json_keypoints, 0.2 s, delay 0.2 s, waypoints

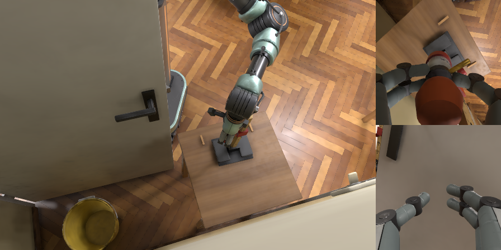R 343 -74 166, 68 74 2, 66 -62 43, 24, tips 0 -21 145, 12 20 147, -12 20 146. L 413 472 242, -2 0 -100, -98 18 2, 28, tips 0 25 130, 12 -19 131, -12 -21 131. Base. Camera 778 397 1141, -37 -7 -93, -23 97 2
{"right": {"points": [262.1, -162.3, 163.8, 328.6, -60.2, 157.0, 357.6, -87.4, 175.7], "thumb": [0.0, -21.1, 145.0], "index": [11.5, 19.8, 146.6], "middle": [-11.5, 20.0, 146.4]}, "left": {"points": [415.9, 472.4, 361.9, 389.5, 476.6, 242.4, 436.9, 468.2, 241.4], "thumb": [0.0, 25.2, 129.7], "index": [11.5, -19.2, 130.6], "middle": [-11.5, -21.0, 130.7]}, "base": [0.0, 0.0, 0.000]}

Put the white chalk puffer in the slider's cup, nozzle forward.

{"right": {"points": [261.6, -162.6, 163.9, 328.0, -60.4, 157.1, 357.3, -87.8, 175.8], "thumb": [0.0, -20.6, 145.2], "index": [11.5, 20.7, 147.0], "middle": [-11.5, 20.3, 146.0]}, "left": {"points": [415.8, 472.3, 362.2, 386.9, 477.0, 242.8, 439.3, 467.5, 241.6], "thumb": [0.0, 28.3, 129.9], "index": [11.5, -22.4, 130.6], "middle": [-11.5, -23.9, 130.9]}, "base": [-0.1, 0.1, 0.000]}
